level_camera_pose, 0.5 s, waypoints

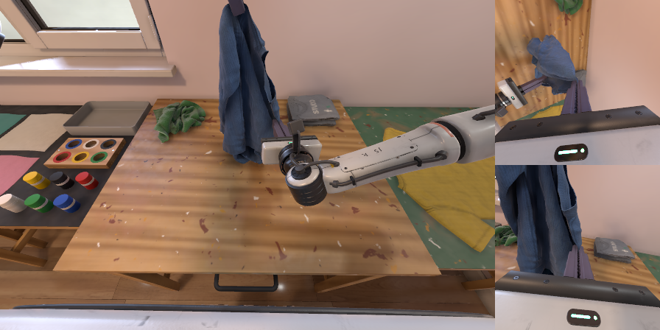R 88 333 428, -7 24 97, 100 0 7, 2. L -21 70 462, 26 81 52, -14 -50 85, 3. Base. Camera 1307, 0 77 63, 100 0 0
R522583357493524597600500507002 L495517366526581552486450585003 B500500500

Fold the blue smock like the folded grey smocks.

R523581356479526594598500522000 L494517365527581552486450585005
